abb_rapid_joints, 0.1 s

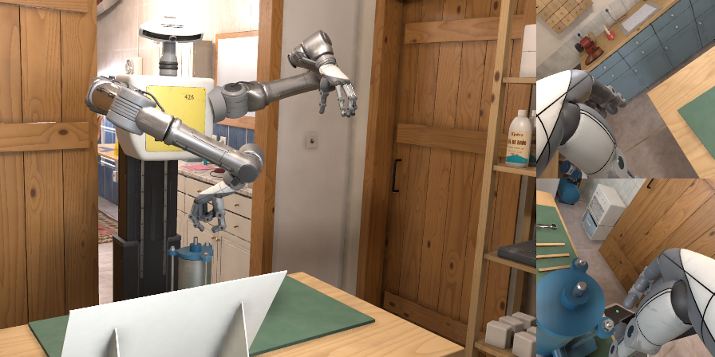R joints 85 29 -97 74 -71 100 20, 525 -87 220, -1 0 -100, -79 -62 0, 10, tips 17 32 122, 18 69 123, 7 47 80, -11 43 71. L joints 69 97 -40 136 86 -79 62, 521 341 553, 0 0 -100, -100 0 0, 104, tips 9 10 133, 25 -112 135, 7 -113 135, -11 -113 131. Torso joints 932. Base. Camera 1878 -830 626, -81 56 -16, 56 83 4
T_ROB_R: MoveAbsJ [84.6,29.2,-97.1,74.2,-71.0,100.3,20.2], vmax, fine, tool0;
T_ROB_R: g_MoveTo 9.8;
T_ROB_R: Set_thumb [16.7,32.1,121.7];
T_ROB_R: Set_index [18.3,69.3,123.4];
T_ROB_R: Set_middle [7.1,47.0,79.9];
T_ROB_R: Set_ring [-10.6,43.4,71.1];
T_ROB_L: MoveAbsJ [68.8,97.3,-39.7,136.3,86.1,-79.4,61.8], vmax, fine, tool0;
T_ROB_L: g_MoveTo 103.7;
T_ROB_L: Set_thumb [8.8,9.9,133.1];
T_ROB_L: Set_index [24.9,-112.5,134.8];
T_ROB_L: Set_middle [6.5,-112.5,135.3];
T_ROB_L: Set_ring [-11.4,-113.2,131.3];
Set_torso [932.2];
Set_base [0.0,0.0,0.0];

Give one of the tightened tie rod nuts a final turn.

T_ROB_R: MoveAbsJ [83.1,28.2,-97.7,72.8,-72.2,99.0,19.6], vmax, fine, tool0;
T_ROB_R: g_MoveTo 8.6;
T_ROB_R: Set_thumb [16.6,33.8,121.7];
T_ROB_R: Set_index [18.2,67.1,122.9];
T_ROB_R: Set_middle [7.1,47.2,79.2];
T_ROB_R: Set_ring [-10.6,43.6,71.0];
T_ROB_L: MoveAbsJ [68.8,97.2,-39.7,136.3,86.1,-79.5,61.8], vmax, fine, tool0;
Set_base [0.0,0.1,0.0];
